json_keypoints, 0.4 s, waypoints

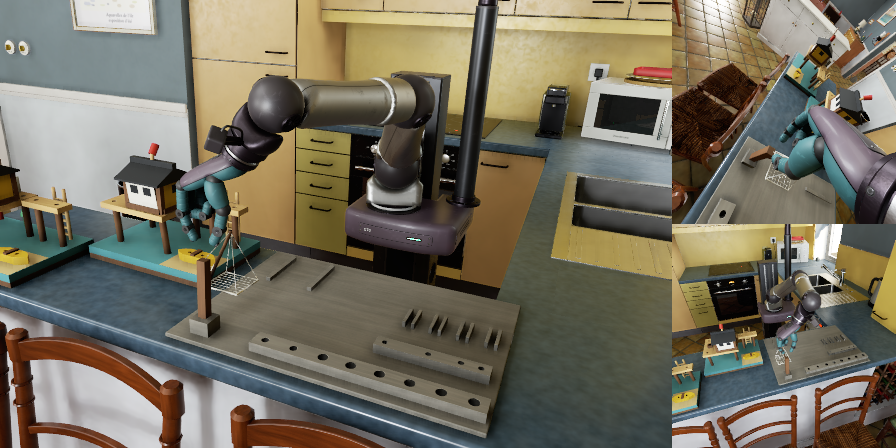R 700 -98 173, 6 0 -100, 2 -100 0, 12, tips 15 27 124, 15 64 125, 6 43 73, -10 40 65, -21 39 59. Base. Camera 1315 393 496, -85 -37 -36, -41 91 3
{"arm": {"points": [693.5, -97.9, 292.8, 700.0, -82.5, 172.9, 700.5, -114.3, 173.1], "thumb": [15.3, 26.7, 123.6], "index": [15.5, 64.0, 124.6], "middle": [6.1, 43.2, 73.0], "ring": [-9.7, 40.1, 65.4], "little": [-21.1, 39.0, 59.1]}, "base": [0.0, 0.0, 0.000]}

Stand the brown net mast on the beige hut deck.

{"arm": {"points": [694.2, -96.5, 287.3, 700.7, -78.9, 167.4, 701.2, -114.5, 167.5], "thumb": [15.2, 25.0, 124.3], "index": [15.3, 68.6, 125.3], "middle": [6.1, 43.2, 74.5], "ring": [-9.8, 41.0, 66.1], "little": [-20.3, 39.1, 59.7]}, "base": [0.1, -0.1, 0.000]}
